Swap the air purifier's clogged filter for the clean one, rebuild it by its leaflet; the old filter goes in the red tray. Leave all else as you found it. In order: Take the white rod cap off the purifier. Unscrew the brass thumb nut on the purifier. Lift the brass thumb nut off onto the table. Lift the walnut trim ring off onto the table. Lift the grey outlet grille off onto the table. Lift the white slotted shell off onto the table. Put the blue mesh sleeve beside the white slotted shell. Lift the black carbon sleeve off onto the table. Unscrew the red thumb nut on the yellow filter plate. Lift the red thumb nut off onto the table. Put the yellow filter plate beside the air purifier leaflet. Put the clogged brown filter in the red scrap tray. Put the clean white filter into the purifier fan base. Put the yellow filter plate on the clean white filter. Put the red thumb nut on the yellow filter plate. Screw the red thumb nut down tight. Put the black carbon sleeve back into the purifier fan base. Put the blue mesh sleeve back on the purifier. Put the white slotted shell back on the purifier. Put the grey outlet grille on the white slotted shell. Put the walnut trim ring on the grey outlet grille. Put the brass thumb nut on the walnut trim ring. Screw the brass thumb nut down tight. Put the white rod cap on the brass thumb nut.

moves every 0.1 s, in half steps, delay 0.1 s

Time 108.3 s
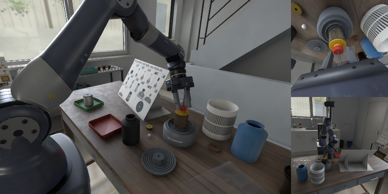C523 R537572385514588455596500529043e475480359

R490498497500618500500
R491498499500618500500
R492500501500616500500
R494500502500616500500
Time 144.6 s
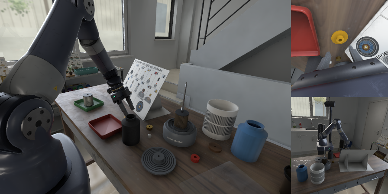C523 R476596419543588482539500592065e440480378

R519424428500520500500
R520428425500520500500
R521428422500520500500
R523432422500518500500
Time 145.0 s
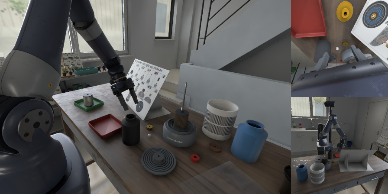C523 R481578402540588475554499584074e441465359

R527432420498518501500
R531440425498518501500
R538450434500518500500
R556470455499518498500
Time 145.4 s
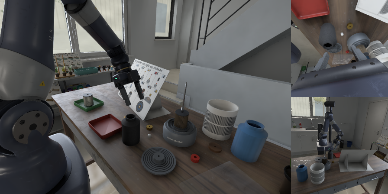C523 R487566388536589471563500578074e441459347

R572488481497516499500
R584502509498516501500
R595506524500518500500
R595510530499520498500
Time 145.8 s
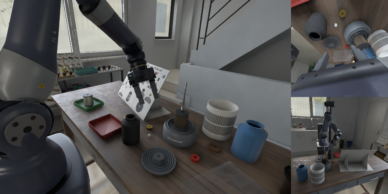C523 R503564386532589466573500569074e447460346

R592510533499518498500
R587508535500518500500
R579508532502516499500
R561506523
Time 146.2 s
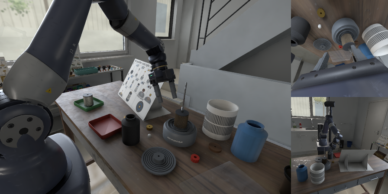C523 R523566393526588461582501558074e460470357

R541504513
R517500505499500498500
R504500501
hold
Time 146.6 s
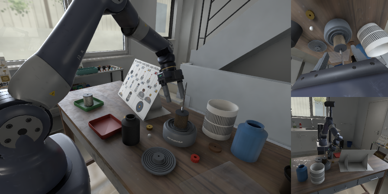C523 R531567396526588461583500556074e467476361

R499498498
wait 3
R506512487
R513526476
R518534466
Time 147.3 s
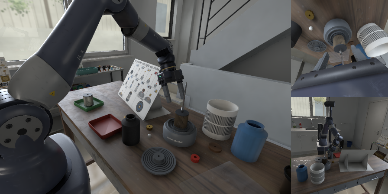C523 R531568395526588461583500556074e467476361

R522536465
R518534468
R515530471
R512522479
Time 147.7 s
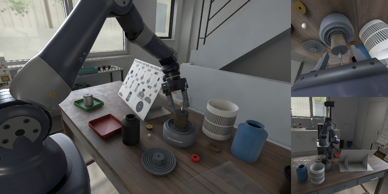C523 R536576389526588461583500556074e471478360

R508512487
R502504493
hold
R499498498
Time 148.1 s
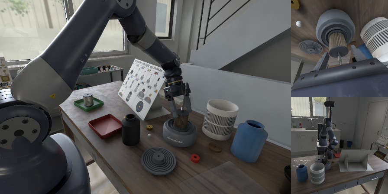C523 R537580386526588461583500556074e473479359

R499498498500500500493
hold
R499498498502500499493
hold
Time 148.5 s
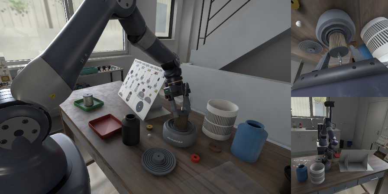C523 R537580386526588461583500556063e473479359

R499498498500500500493
hold
R499500498500500500493
hold
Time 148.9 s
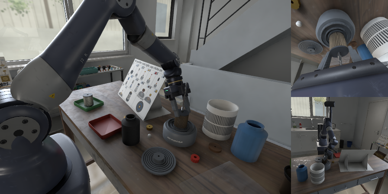C523 R537579385526588461583500556057e473478359

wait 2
R499488498
R499476498
R499456498
R499442498
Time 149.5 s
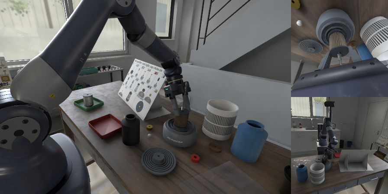C523 R537577386526588461583500556056e472478359

R499426498
R499416496
R497410497
R497410499
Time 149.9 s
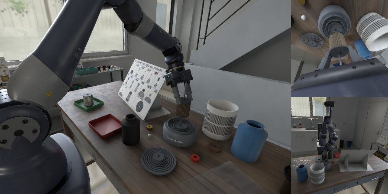C523 R538562386526588461583500556056e468472354

R499412498
R499412498
R499412496
R499414498
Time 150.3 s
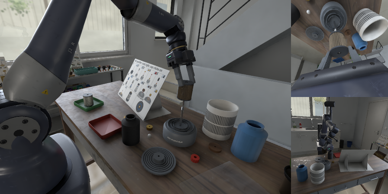C523 R537543386526588461583500556056e464468350

R499426496
R497442497
R481458500
R460476506
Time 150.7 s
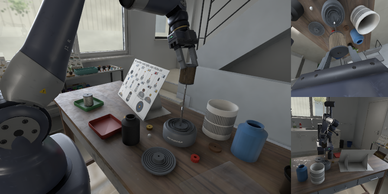C523 R537527385526588461583500556056e462466348

R433500509
R415522513
R407536514
R410544515
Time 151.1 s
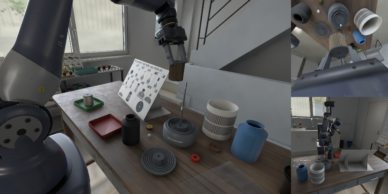C523 R524527388527588461583500556056e454462346

R412550514
R416556515
R420562513
R422566513
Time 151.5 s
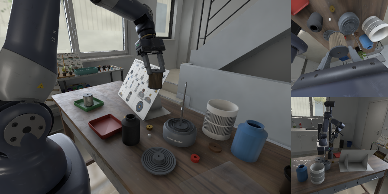C523 R505538391527588461583500556056e447459345

R422566513
R422566513
R424564512
R425564509
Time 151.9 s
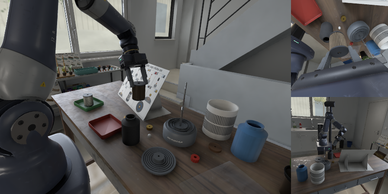C523 R487552395527588461583500556056e442460349

R422566508
R422564508
R420564509
R422562508
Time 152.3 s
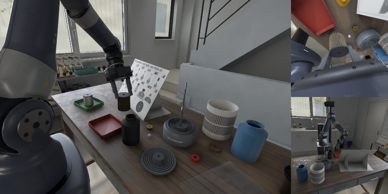C523 R470567397527588461583500556056e438462356

R426560507
R434554506
R448542503
R469526502
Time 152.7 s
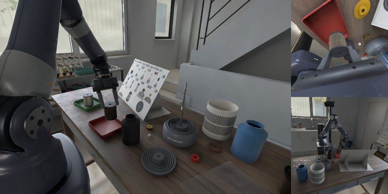C523 R454580399526588461583500556056e432467364

R485512501
hold
hold
hold
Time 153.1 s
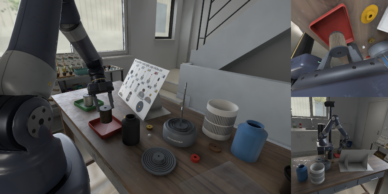C523 R450584400526588461583500555056e431468366

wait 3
R501514497
R501530497
R499538498500498500500
R499534498
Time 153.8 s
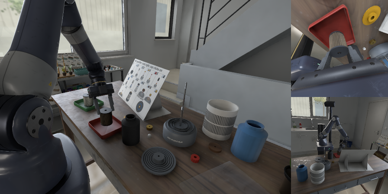C523 R450588400526588461583500556056e431470369

R501526497
R501518497
hold
hold
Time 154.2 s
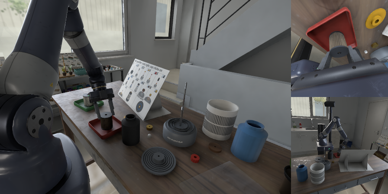C523 R450593400527588461583500556056e431473372

hold
R501502497500500500518
R501500497
hold
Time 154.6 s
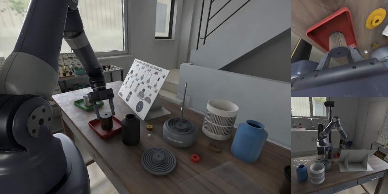C523 R450594400527588461583500556066e431473372

hold
hold
R499478498
R497458503
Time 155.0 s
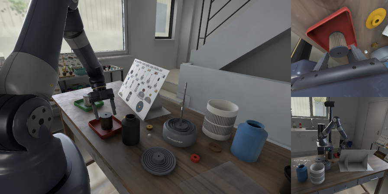C523 R450593400527588461583500556074e431473372

R487454517500498500500
R473464537500494500500
R457482558500490500500
R447498572500488500500
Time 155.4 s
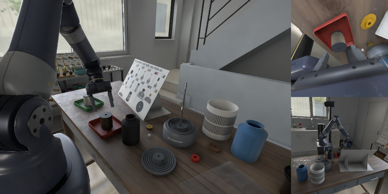C523 R446585406528588462581500559074e429470369

R443504579500486500500
R443504579501486502500
R443500579501486502500
R443494579502486499500
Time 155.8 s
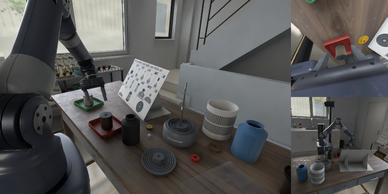C523 R433585423531588465575500567074e422478377

R441492580502484499500
R443490579500484500500
R443490579500486500500
R443490579501486502500
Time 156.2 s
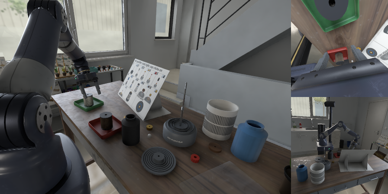C523 R420584441536588468566500575074e414488386

R446490574501486502500
R451492566502488499500
R462496549502492499500
R477498531
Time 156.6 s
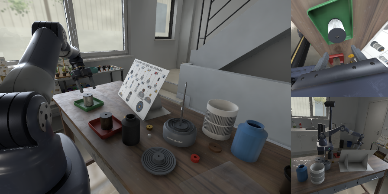C523 R409582457538588472559500581074e407504393

R488498515
hold
hold
hold
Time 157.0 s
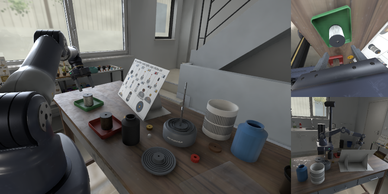C523 R406582460538588472558500581074e405511396

hold
R501518497
R501536497
R499546498
R499542498
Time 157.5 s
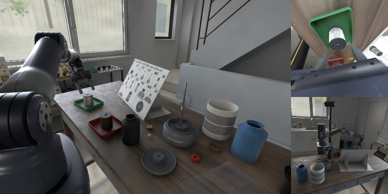C523 R406589460538588472559500581074e405513397

R499532496
R501520497
R501508497
hold
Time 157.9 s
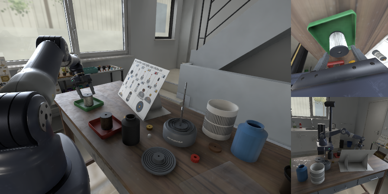C523 R406594460538588472559500581074e404516398

hold
R499498498500500500493
hold
R501500497500500500493
hold
